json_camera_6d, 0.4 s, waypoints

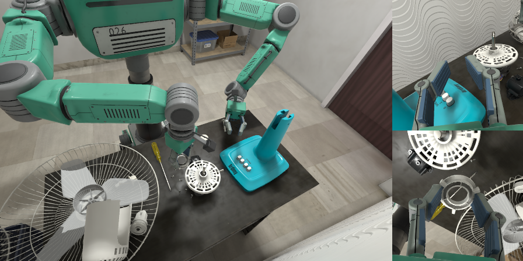R -46 85 570, -7 65 76, -60 58 -55, 43. L 140 2 673, -14 77 -62, -99 -15 4, 25. Base. Camera 649, 6 -66 -75
{"right": {"position": [-0.046, 0.085, 0.570], "rotation": [0.794, 0.497, -0.351, -0.604, 0.577, -0.550], "gripper": 0.043}, "left": {"position": [0.140, 0.002, 0.673], "rotation": [0.058, -0.617, -0.785, -0.988, -0.148, 0.043], "gripper": 0.025}, "base": [0.000, 0.000, 0.000]}

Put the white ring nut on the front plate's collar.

{"right": {"position": [0.030, 0.099, 0.573], "rotation": [0.903, 0.357, -0.239, -0.425, 0.660, -0.620], "gripper": 0.033}, "left": {"position": [0.141, 0.002, 0.673], "rotation": [0.059, -0.617, -0.785, -0.988, -0.149, 0.043], "gripper": 0.025}, "base": [0.000, 0.000, 0.000]}
